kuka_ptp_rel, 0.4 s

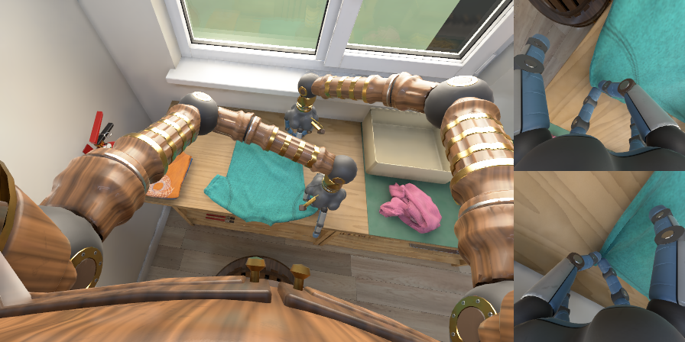R joints 19 78 -116 71 87 -61 -34, 748 -71 873, 0 0 -100, 1 100 0, 0, tips 0 -9 180, 116 0 177, 0 8 179, -115 0 177. L joints 3 64 -107 98 61 -79 11, 436 -173 867, 0 1 -100, 1 100 1, 0, tips 0 11 178, 116 0 177, 0 -9 181, -124 0 174. Torso joints 485. Base. Camera 103 9 1711, 46 7 -88, 15 -99 0

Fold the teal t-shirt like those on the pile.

R: PTP_REL {A1 -1.99, A2 1.05, A3 -0.60, A4 -0.42, A5 -0.21, A6 -2.38, A7 1.82}
L: PTP_REL {A1 3.50, A2 1.48, A3 -0.21, A4 4.80, A5 0.19, A6 0.92, A7 0.68}
L: SET_ring({ring_x 3.7, ring_y 0.0, ring_z 1.1})
SET_torso({t1 -1.5})
